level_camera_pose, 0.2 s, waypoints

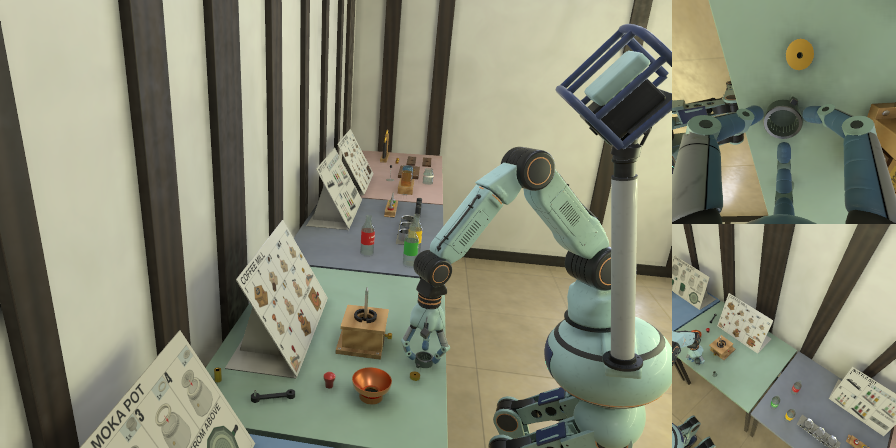R 260 823 1195, 1 100 -1, -72 1 69, 52, tips 0 -35 146, 29 16 145, -29 17 146. Base. Camera 855, 1 36 93, 100 -3 0
R565706549501600499428501569052t500500500i500500500m500500500 B500500500

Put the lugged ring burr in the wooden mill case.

R565708549500600500428500569061t500496501i506503501m496503501
